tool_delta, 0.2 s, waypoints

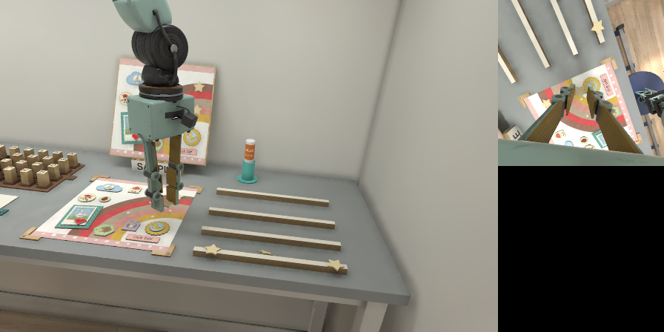R -168 393 701, 2 100 -1, -59 0 -81, 33. Camera 464, 3 39 92, 100 -8 0

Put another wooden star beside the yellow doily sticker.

R469505519500498505495
